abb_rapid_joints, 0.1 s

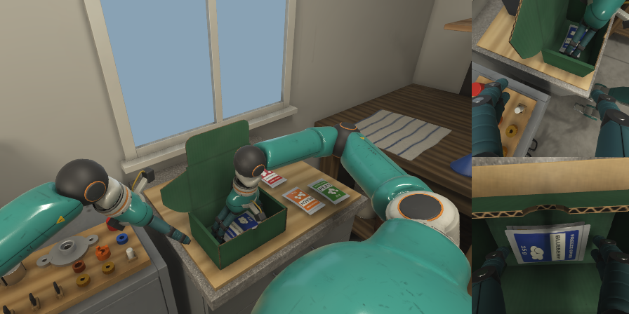R joints 101 54 -62 124 81 -96 -2, 437 -82 922, 22 1 -98, -4 100 0, 126, tips 0 -73 146, 12 72 147, -12 72 147. L joints 97 85 -46 129 -74 70 -86, 430 128 1042, 25 -47 -85, -92 -39 -5, 126, tips 0 73 145, 12 -71 147, -12 -71 147. Torso joints 411. Base. Camera -66 238 1504, 72 -46 -53, -55 -83 -3
T_ROB_R: MoveAbsJ [101.3,54.0,-62.4,123.7,81.0,-96.4,-1.8], vmax, fine, tool0;
T_ROB_R: g_MoveTo 126.1;
T_ROB_R: Set_thumb [0.0,-73.0,145.5];
T_ROB_R: Set_index [11.5,71.6,146.9];
T_ROB_R: Set_middle [-11.5,71.5,147.0];
T_ROB_L: MoveAbsJ [97.2,85.1,-46.4,128.9,-74.0,69.7,-86.5], vmax, fine, tool0;
T_ROB_L: g_MoveTo 126.1;
T_ROB_L: Set_thumb [0.0,72.6,145.2];
T_ROB_L: Set_index [11.5,-71.3,146.8];
T_ROB_L: Set_middle [-11.5,-71.5,146.8];
Set_torso [410.9];
Set_base [0.0,0.0,0.0];

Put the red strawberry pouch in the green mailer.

T_ROB_R: MoveAbsJ [103.2,53.8,-61.5,123.9,82.6,-98.3,1.4], vmax, fine, tool0;
T_ROB_R: Set_thumb [0.0,-75.0,145.5];
T_ROB_R: Set_index [11.5,73.6,146.9];
T_ROB_R: Set_middle [-11.5,73.5,147.0];
T_ROB_L: MoveAbsJ [97.2,85.2,-46.4,128.9,-73.9,69.7,-86.5], vmax, fine, tool0;
T_ROB_L: Set_thumb [0.0,72.8,146.0];
T_ROB_L: Set_middle [-11.5,-71.4,146.9];
